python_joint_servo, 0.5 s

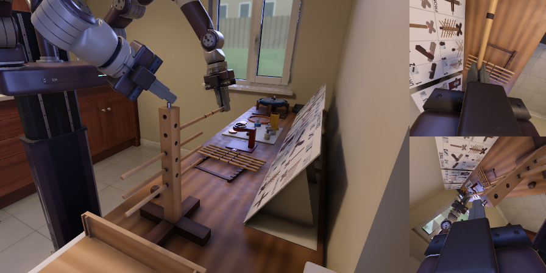R joints 7 51 10 72 -116 -64 160, 595 -77 370, 16 79 -59, -37 -51 -78, 0. L joints 6 49 4 89 3 23 -96, 579 234 277, 26 0 -97, -96 -4 -26, 9. Torso joints 890. Base. Camera 921 -453 469, -49 79 -37, 85 53 2
right.servo_j([0.129, 0.891, 0.169, 1.256, -2.025, -1.112, 2.786])
right.gripper.move(0.000)
left.servo_j([0.097, 0.860, 0.064, 1.555, 0.060, 0.400, -1.681])
left.gripper.move(0.009)
torso.move(0.890)
base.move(0.000, 0.000, 0.000)

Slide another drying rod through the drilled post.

right.servo_j([0.125, 0.898, 0.171, 1.254, -2.033, -1.105, 2.792])
left.servo_j([0.062, 0.859, 0.066, 1.555, 0.038, 0.399, -1.625])
left.gripper.move(0.000)
